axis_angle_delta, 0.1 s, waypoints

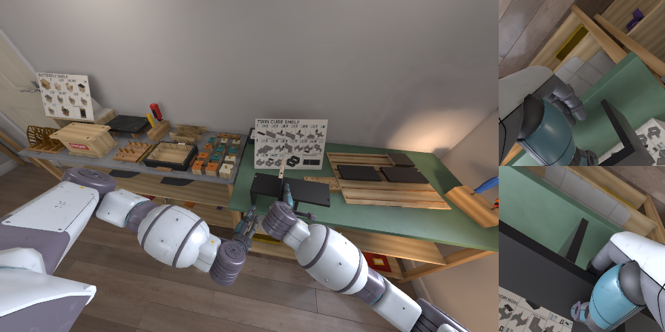R 602 -72 158, 100 -7 -2, -2 0 -100, 9, tips 21 44 152, 29 72 154, 5 74 155. L 474 58 126, 97 -25 0, 0 3 100, 50, tips 21 -23 154, 30 -93 154, 6 -94 154. Base. Camera 131 14 755, 70 12 -71, 17 -99 0

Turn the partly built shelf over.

right position: 0.0 0.0 -0.5; rotation: 0.69 -0.49 -0.53 0.3; gripper: 0.0; thumb: 0.7 3.1 -1.3; index: 0.0 -2.2 -1.0; middle: 0.1 -1.5 -0.7
left position: 0.0 0.0 0.0; gripper: 5.0; thumb: 0.0 0.0 0.0; index: 0.0 0.1 0.0
base: 0.0 0.0 0.0
